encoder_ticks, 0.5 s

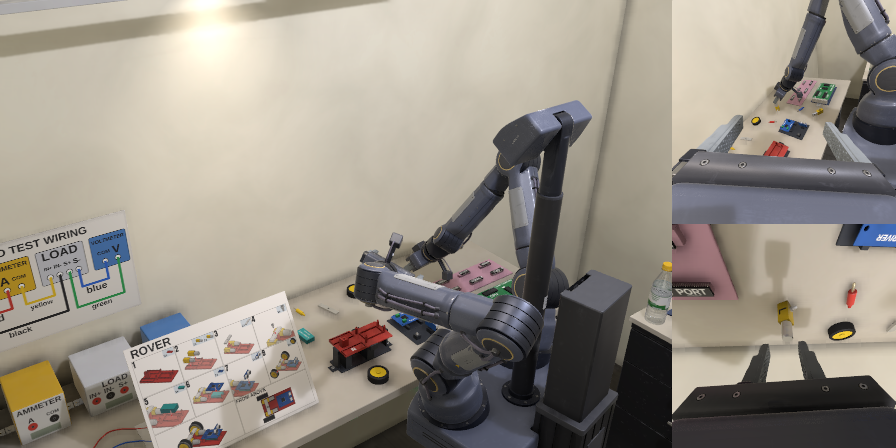R joints 12 33 3 119 37 -21 -54, 535 -266 91, 66 -5 -75, 7 100 -1, 38. L joints -3 -37 -11 133 43 65 72, 258 132 392, 41 -83 -37, -90 -30 -32, 110. Torso joints 516. Base. Camera -617 1182 1232, 63 -62 -47, -70 -71 -1
2182,2419,2082,3398,2472,1813,1429,38,2013,1625,1924,3561,2534,2789,2863,110,516,0,0,2048

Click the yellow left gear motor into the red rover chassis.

2346,2433,2186,3374,2249,1927,1415,38,2013,1625,1924,3561,2534,2789,2863,110,516,0,0,2048
